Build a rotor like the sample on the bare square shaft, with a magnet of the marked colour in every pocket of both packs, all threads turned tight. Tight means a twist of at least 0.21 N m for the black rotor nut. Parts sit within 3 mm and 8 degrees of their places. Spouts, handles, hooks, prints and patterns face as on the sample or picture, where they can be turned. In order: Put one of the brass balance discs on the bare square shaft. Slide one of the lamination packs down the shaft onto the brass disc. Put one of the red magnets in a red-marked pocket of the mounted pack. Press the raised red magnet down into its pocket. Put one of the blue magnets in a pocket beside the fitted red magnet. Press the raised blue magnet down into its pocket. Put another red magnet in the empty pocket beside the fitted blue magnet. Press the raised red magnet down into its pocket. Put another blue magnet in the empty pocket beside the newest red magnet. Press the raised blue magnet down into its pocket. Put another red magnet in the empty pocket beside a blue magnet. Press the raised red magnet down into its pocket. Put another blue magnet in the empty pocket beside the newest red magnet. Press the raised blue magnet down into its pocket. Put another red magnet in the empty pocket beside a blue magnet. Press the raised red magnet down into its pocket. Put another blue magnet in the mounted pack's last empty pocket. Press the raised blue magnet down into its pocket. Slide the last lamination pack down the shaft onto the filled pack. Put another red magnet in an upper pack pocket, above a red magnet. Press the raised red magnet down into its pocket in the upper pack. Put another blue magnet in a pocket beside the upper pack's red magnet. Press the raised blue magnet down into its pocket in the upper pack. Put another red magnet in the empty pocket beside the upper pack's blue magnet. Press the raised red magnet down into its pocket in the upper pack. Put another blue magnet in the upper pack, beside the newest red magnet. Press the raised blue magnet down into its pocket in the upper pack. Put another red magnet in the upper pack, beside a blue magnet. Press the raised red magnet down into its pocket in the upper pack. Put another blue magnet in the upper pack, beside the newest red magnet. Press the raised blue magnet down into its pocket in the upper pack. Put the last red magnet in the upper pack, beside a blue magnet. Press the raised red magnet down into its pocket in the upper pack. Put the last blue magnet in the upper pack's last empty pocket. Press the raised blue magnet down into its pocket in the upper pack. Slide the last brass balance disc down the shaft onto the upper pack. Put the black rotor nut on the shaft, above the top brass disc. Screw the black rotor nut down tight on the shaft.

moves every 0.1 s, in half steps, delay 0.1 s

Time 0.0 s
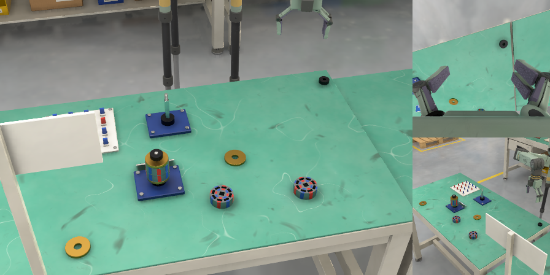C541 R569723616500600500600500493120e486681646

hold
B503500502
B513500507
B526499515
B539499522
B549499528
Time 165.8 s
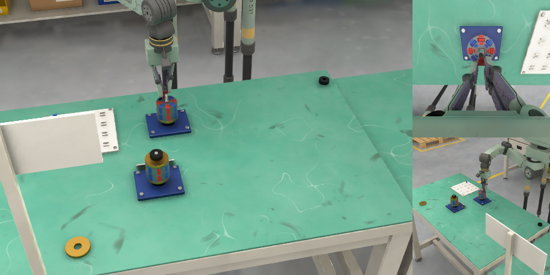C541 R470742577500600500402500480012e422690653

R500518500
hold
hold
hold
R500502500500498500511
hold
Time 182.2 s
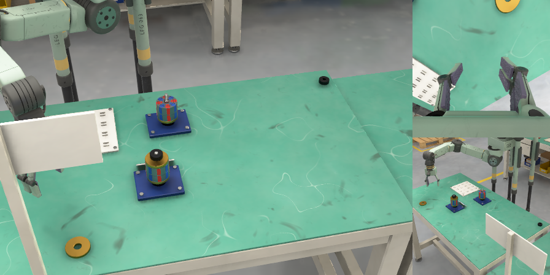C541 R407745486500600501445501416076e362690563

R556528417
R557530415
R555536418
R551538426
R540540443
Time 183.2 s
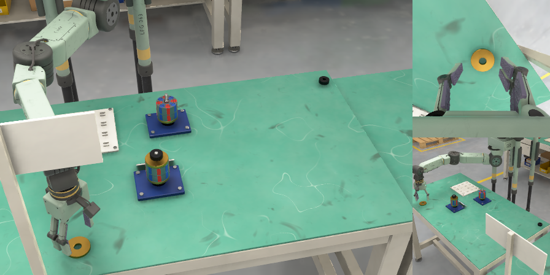C541 R424758460500600501445500416076e393700544

hold
hold
R500516497
R498534496
R498542496
R498534496
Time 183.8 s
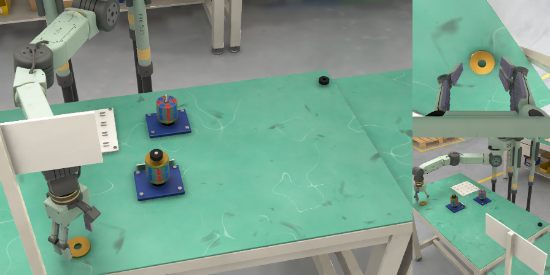C541 R424764459500600501445500416076e393703544

R498520499
hold
hold
hold
hold
R500500500500500500472
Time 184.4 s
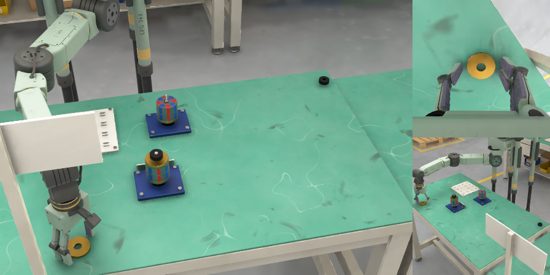C541 R424766459500600500445500416076e393704544

hold
hold
hold
hold
hold
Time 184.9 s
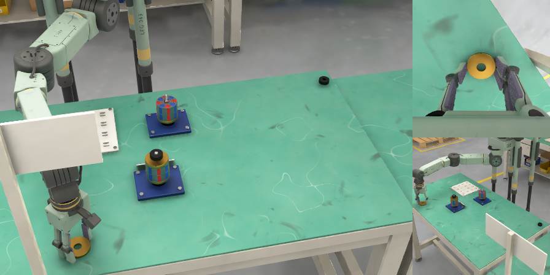C541 R424766459500600500445500416057e393704544

hold
hold
R500494500
R500484500
R507470513
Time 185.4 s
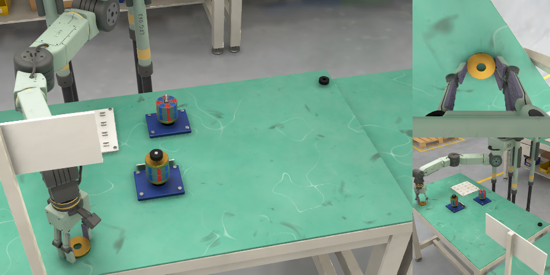C541 R424765459500600500445500416057e393704544

R517456536
R527452562
R535454584
R541462599
R544466606501500498500
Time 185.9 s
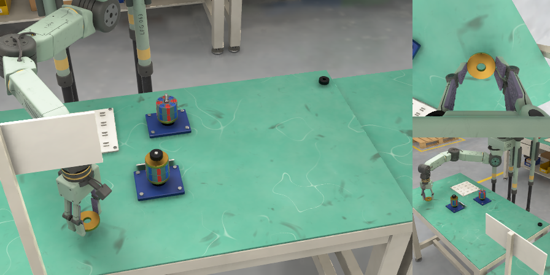C541 R431754476499600499445499416057e380696550

R545468607
R546472606
R546472606
R545472604
R545470604
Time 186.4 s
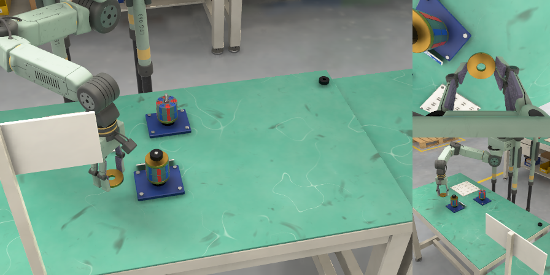C541 R443747503500600499445499416057e370688557

R546472606
R547470608
R547470608
R545472604
R546472606e514484498
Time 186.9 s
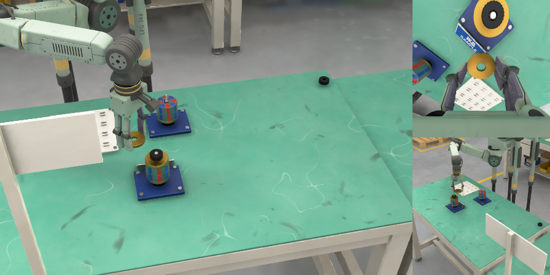C541 R455740530500600499445499416057e370680561

R550470608e520506485
R548472604e526506480
R546474606
R547478608e545490479
R543488598e548508472
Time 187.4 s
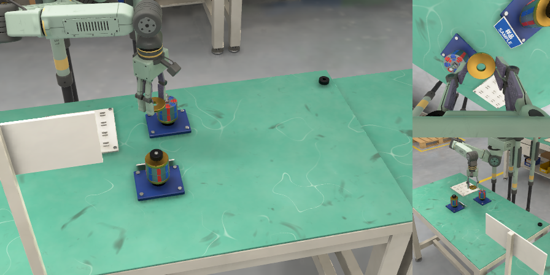C541 R467733558500600499445499416057e377678557

R536504580e544510474
R525514553
R513516526
R503514505
hold
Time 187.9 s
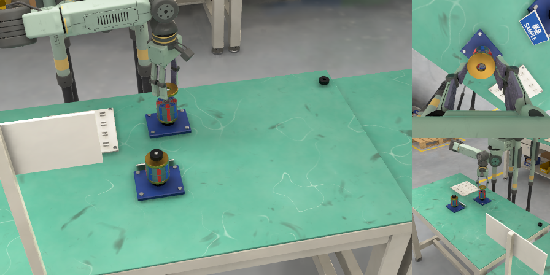C541 R472736570500600500445500416057e384679553

R500500500
hold
hold
hold
R497502498
R494506498
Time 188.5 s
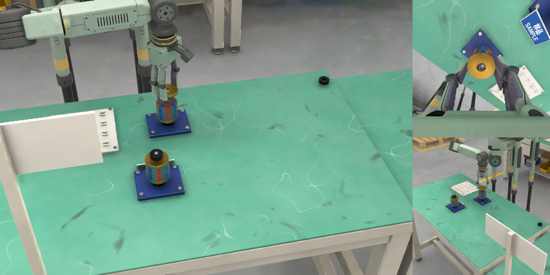C541 R472737570500600500445500416057e383680553

R496522499
R497538500
R499538502
R500528500
R500514500
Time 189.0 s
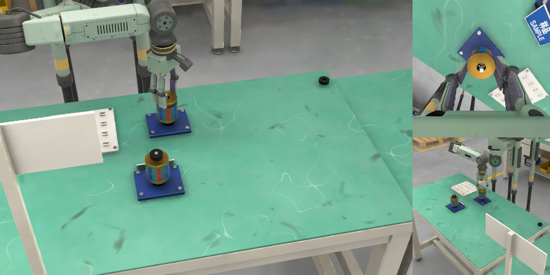C541 R471743570500600500445500416057e383683552

hold
hold
R500502500500500500516
hold
hold
hold
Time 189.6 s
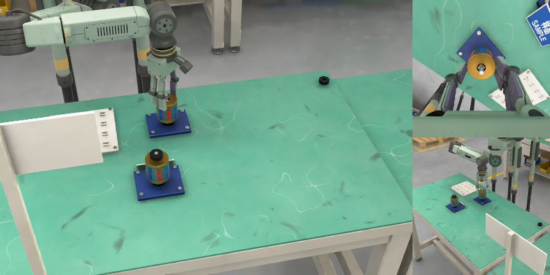C541 R471745570500600500445500416064e383683552

hold
hold
R500486500500496500500
R500462500500490500500
R517446508500480500500
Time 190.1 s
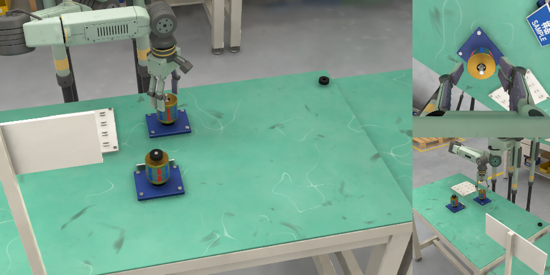C541 R471744570500600500446500416073e383683552

R548446520500470500500
R578466534500462500500
R596494540500460500500
R602512545500458500500
R605518545500460500500
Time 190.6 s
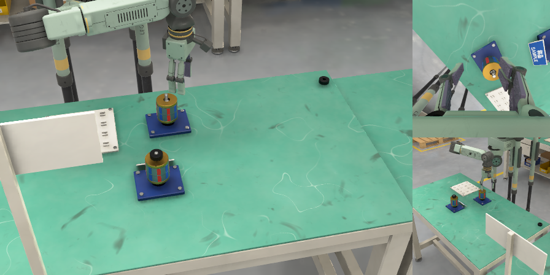C541 R488735577500600500474500403073e406678547

R606520546500460500500e628514489
R606520546501458498500
R606520546500458497500
R608520544500458497500
R606520546500460497500
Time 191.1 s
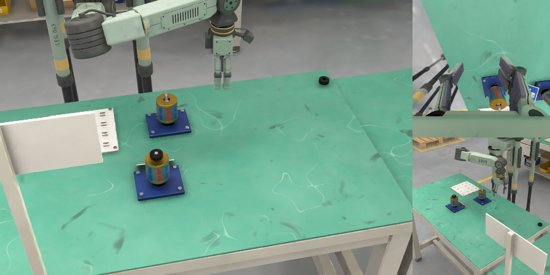C541 R513739587499600500508500400073e432681546

R605520545501460498500
R605520545501460498500
R608520544500460497500
R605520545500460497500
R608520544500458497500
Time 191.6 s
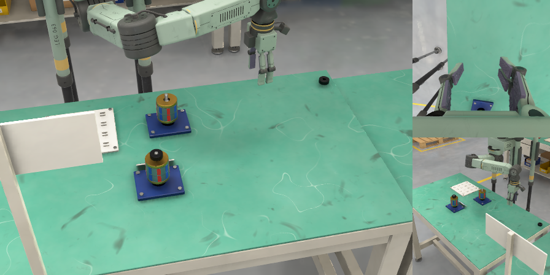C541 R543744600499600500546501411073e467688558

R608520544498458499500
R605518542498460499500
R605520545500460497500
R606520543500460497500
R606522543500458497500
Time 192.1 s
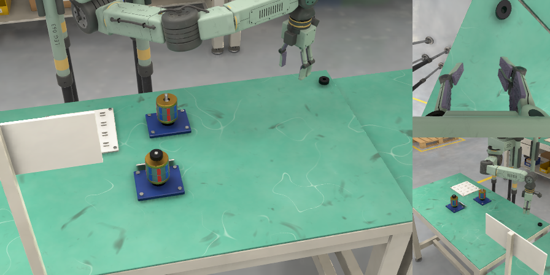C541 R570749612499600500575501434073e490694579

R605524542500458497500
R585532534500464497500
R555540521498474496500
R528534507498486496500
R510518497
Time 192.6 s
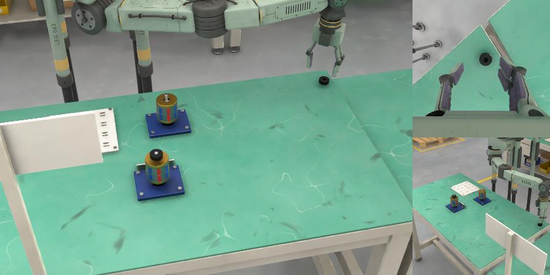C541 R591757621499600500592501460073e503701602

hold
R501502498500500500500
hold
hold
hold
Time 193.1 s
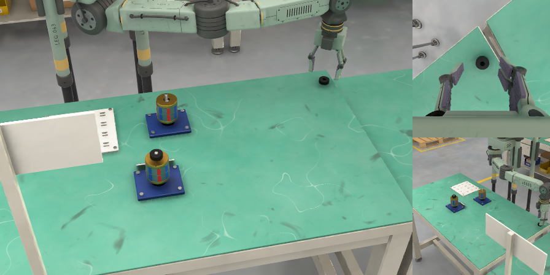C541 R591758621500600500592500461073e503702602

R502514497500500500477
R504528495
R504534495
R502528497
R500518500
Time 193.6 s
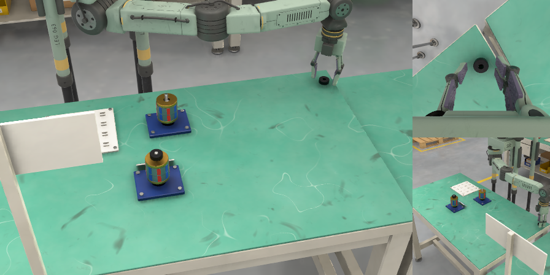C541 R592763620500600500592500461054e504704602

hold
hold
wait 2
R500500500500500500472
hold
hold
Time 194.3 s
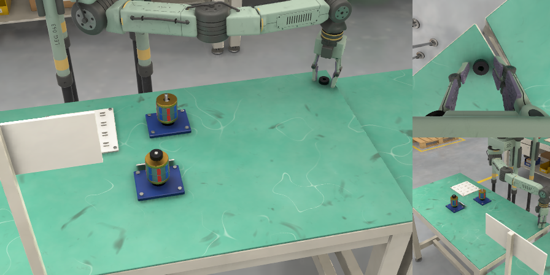C541 R592765620500600500592500461045e504705602

hold
hold
hold
hold
hold
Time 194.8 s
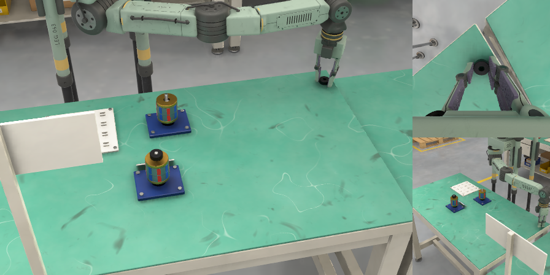C541 R592765620500600500592500461030e504705602

R500498500
R500490500
R497478498501498498500
R476464489501486498500
R451456479500472500500
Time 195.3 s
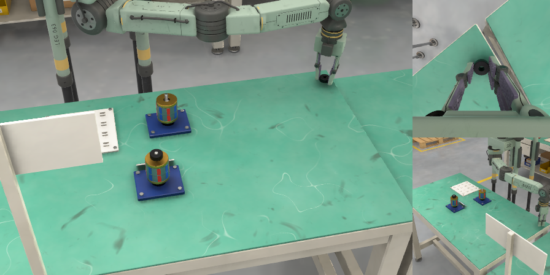C541 R590761619500600500593500464030e502703598

R424456468500462500500
R406464461500460503500
R398472455500460503500
R394474454500458503500
R395476455500458503500
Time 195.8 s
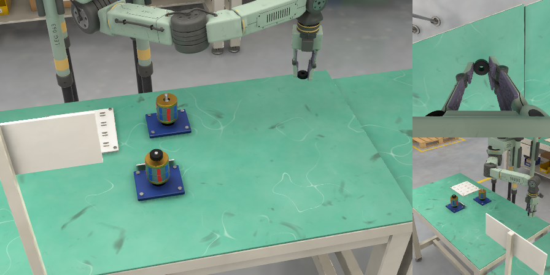C541 R570753611501600500600499495030e489697576

R392476456500458503500
R397478456500458503500
R394478454500458503500
R395478455500460503500
R394476457500458503500
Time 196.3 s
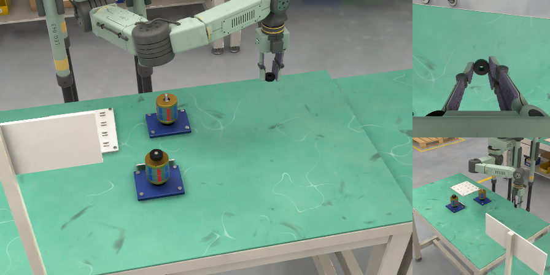C541 R540746598501600500594499535030e461692553

R397476456500458503500e406506454
R395478455500458503500
R394478454500458503500
R397478456500460503500
R395478455500458503500e384480482
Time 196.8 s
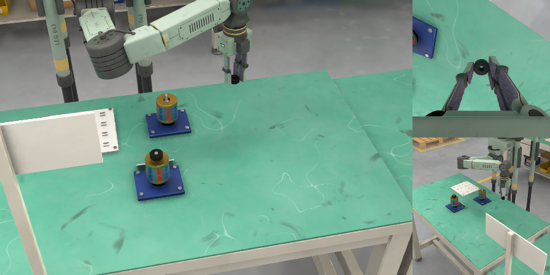C541 R513740587501600500575499567030e435694543

R395478455499458502500e381480490
R394476457499458502500e376478499
R392478456500458503500e374482508
R394478454500458503500e374490515
R397482456500458503500e376490524
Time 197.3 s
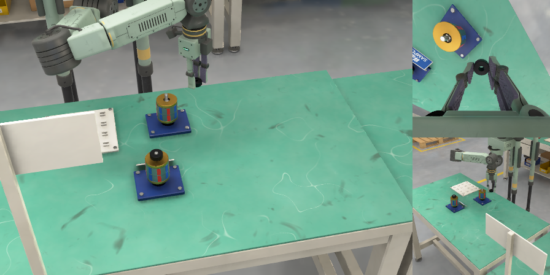C541 R486735576501600500545500589030e403690544

R410490462502460501500e392502527
R428498469502466501500
R456508481499478502500
R483514492
R498510499499498502500
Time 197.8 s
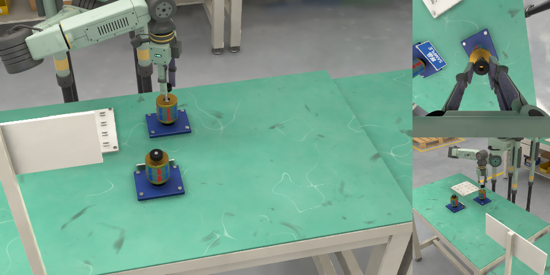C541 R471734570501600500523500597030e385693548

hold
R500500500
hold
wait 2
R500506500
R500514500
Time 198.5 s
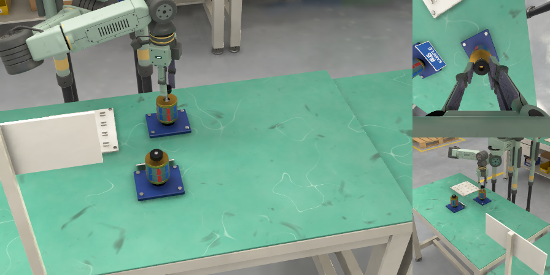C541 R471736570500600500523500597030e385693548

R500518500
R501518498
R500516500
R500512500
hold
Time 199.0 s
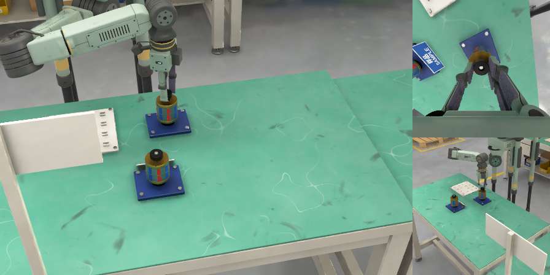C541 R471740570500600500523500597030e385696548

hold
R499502502500544500500
R500502503500588500500
R500502503500610500500
R500502503500610500500
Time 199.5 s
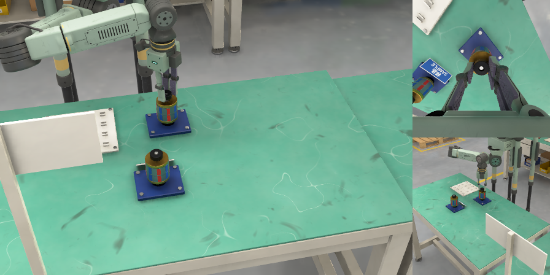C541 R471740570500600500565500576030e384690550

R500502503500614500500e491444521
R500502503500612500500
R502502501500612500500e497474510
R502502501501608498500e498496503
R502502501501610498500e500508497
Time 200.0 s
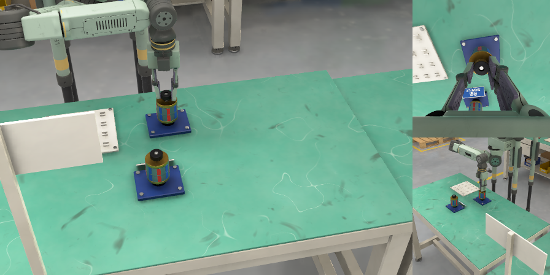C541 R471740570500600500599500486030e382681553

R502502501500614500500e500498500
R502502501500614500500e501502498
R502502501500612500500e500494503
R502502501500610500500e500500500
R502502501500612500500e501508496
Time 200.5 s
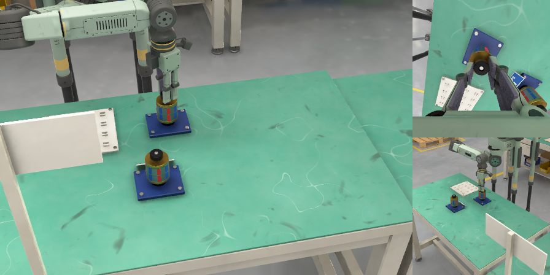C541 R471740570500600500551500414030e383680553

R503502500500612500500e500502497
R503502500498610499500e500500500
R501502498498612499500e500496503
R501502498500608500500e500500500
R500502500500612500500e499496502
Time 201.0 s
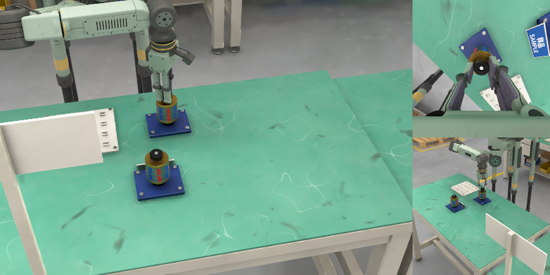C541 R471740570500600500448500415030e383680553

R500502500500614500500e501510496
R500502500500610500500e500498500
R500502500500610500500e501504498
R500502500500612500500e499492504
R500502500500610500500e498504499
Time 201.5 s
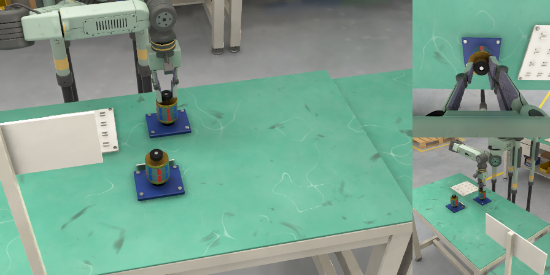C541 R471740570500600500401500488030e382680553

R500502500500612500500e499492504
R500502500500610500500e500502500
R500502500500614500500e499492504
R499502502500602500500
R499502502500568500500
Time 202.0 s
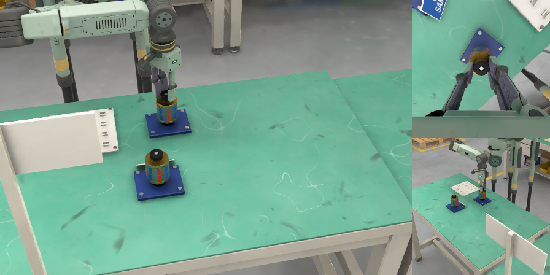C541 R471740569500600500442500582030e382677555

hold
R500502500500504500500
hold
R500502500500500500510
R500502500500500500508
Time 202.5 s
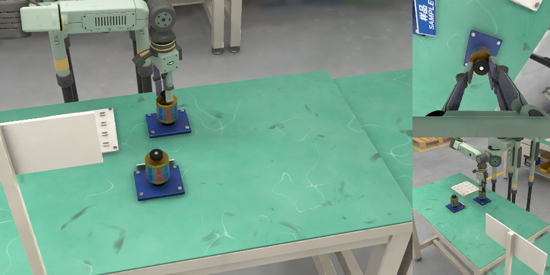C541 R471740569500600500453500588030e382675556

R500500500
hold
R500498500500492500500
R500498500500456500500
R502498501500416500500e507544478
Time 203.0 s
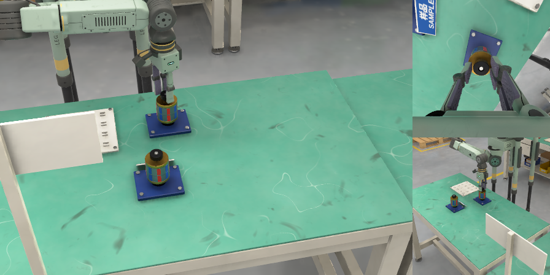C541 R471740570500600500448500586038e382676556

R502500501500396500500
R502502501500390500500
R500500500500392500500e509552479
R500500500500392500500
R500500500500392500500
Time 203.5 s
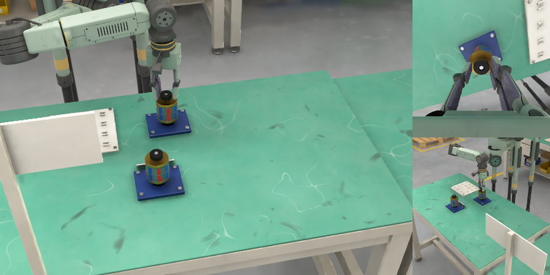C541 R471740570500600500400500509038e383688550

R499502502499392502500e505516494
R500500500499392502500e505506497
R500500500500392500500e500500500
R500500500500392500500e498504499
R500500500500392500500e496494502
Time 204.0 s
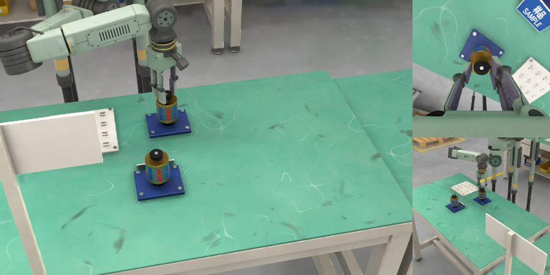C541 R471740570500600500444500417038e385694548

R500500500500392500500e499496502
R500500500500392500500e501506498
R500500500500392500500e500500500
R500500500500390500500e500500500
R500500500500392500500e500492503
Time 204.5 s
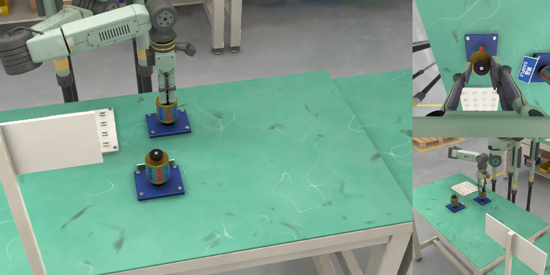C541 R471740570500600500537500407038e385693548

R500500500500392500500
R498500499500392500500e499500502
R500500500500392500500e500502500
R500500500500390500500e498490503
R500500500500392500500e501504498
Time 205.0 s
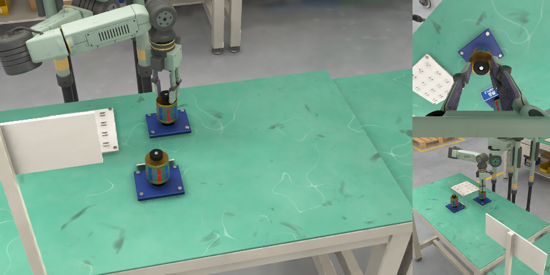C541 R471740570500600500598500479038e385694548

R498500499500392500500e502498501
R500500500500390500500e503502500
R500500500500392500500e499496502
R500500500500400500500e499496502
R500500500500434500500
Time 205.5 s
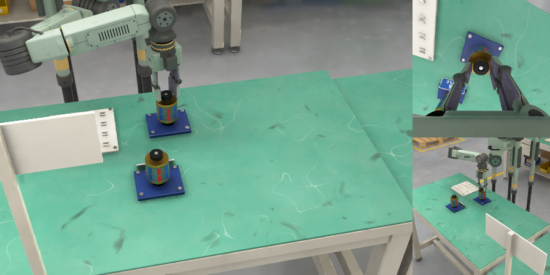C541 R471740570500600500573500568038e384693548

R500500500500474500500
hold
hold
R500500500500502500482
hold
hold
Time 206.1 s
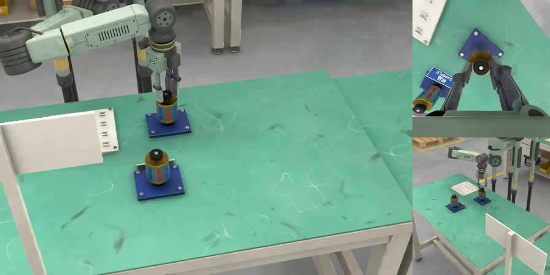C541 R471740570500600500566500576036e384694548

hold
hold
hold
hold
hold
